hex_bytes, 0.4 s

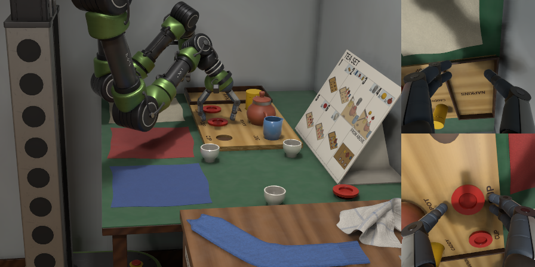R 69 720 2021, 0 100 0, -100 0 4, 77, tips 0 -48 145, 12 45 147, -12 47 147. L -40 659 2288, 0 100 0, 8 0 100, 59, tips 0 39 145, 12 -38 147, -12 -38 146. Base. Camera 763, 1 36 93, 100 -2 0

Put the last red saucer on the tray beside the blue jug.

9D972F6A67F78038CF5FC80080080080081E801800800800800800800800800800872800800800800800800800800800800800800
